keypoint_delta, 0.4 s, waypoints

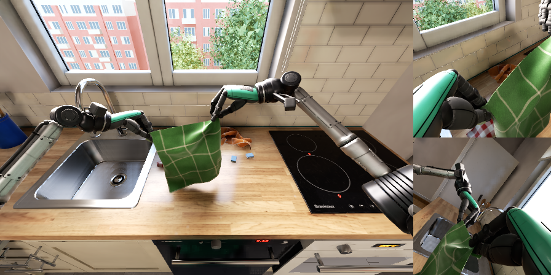R 29 258 419, -60 80 -2, -80 -60 5, 0, tips 16 46 125, 28 50 126, 4 49 127, -13 47 122, -27 49 110. L -187 331 414, 52 85 2, -32 22 -92, 0, tips 13 -40 126, 20 -51 126, 3 -50 126, -12 -47 122, -28 -49 110. Base. Head 0 39. Camera 734, 0 63 77, 100 0 0

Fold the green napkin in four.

R506525494500500527500500531t502524489i492486494m501491495r500500500l500500500 L504467497464516529460515530t505472489i500517493m501508496r500500500l501499500 E501500
